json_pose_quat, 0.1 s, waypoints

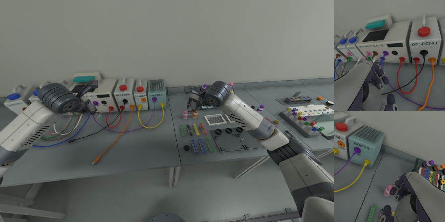R 579 -119 166, 0 29 -96, 100 -4 -1, 13, tips 17 27 106, 17 67 108, 6 44 74, -10 40 66, -21 39 59. L 531 336 198, 19 -21 -96, -74 -67 0, 13, tips 17 -28 107, 17 -67 108, 7 -44 74, -10 -40 66, -21 -39 60. Base. Head 0 43. Camera 134 -5 581, 73 0 -68, 0 -100 0
{"right": {"position": [0.579, -0.119, 0.166], "rotation": [0.106, -0.712, -0.686, -0.103], "gripper": 0.013, "thumb": [0.017, 0.027, 0.106], "index": [0.017, 0.067, 0.108], "middle": [0.006, 0.044, 0.074], "ring": [-0.010, 0.040, 0.066], "little": [-0.021, 0.039, 0.059]}, "left": {"position": [0.531, 0.336, 0.198], "rotation": [0.058, 0.903, -0.404, 0.132], "gripper": 0.013, "thumb": [0.017, -0.028, 0.107], "index": [0.017, -0.067, 0.108], "middle": [0.007, -0.044, 0.074], "ring": [-0.010, -0.040, 0.066], "little": [-0.021, -0.039, 0.060]}, "base": [0.000, 0.000, 0.000], "head": [-0.001, 0.750]}

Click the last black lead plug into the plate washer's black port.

{"right": {"position": [0.578, -0.116, 0.166], "rotation": [0.105, -0.712, -0.687, -0.102], "gripper": 0.014, "thumb": [0.017, 0.026, 0.107], "index": [0.017, 0.067, 0.107], "ring": [-0.010, 0.039, 0.065], "little": [-0.021, 0.040, 0.058]}, "left": {"position": [0.530, 0.341, 0.196], "rotation": [0.060, 0.903, -0.403, 0.133], "thumb": [0.017, -0.027, 0.106], "index": [0.017, -0.068, 0.108]}, "base": [-0.006, 0.044, 0.089], "head": [0.005, 0.750]}
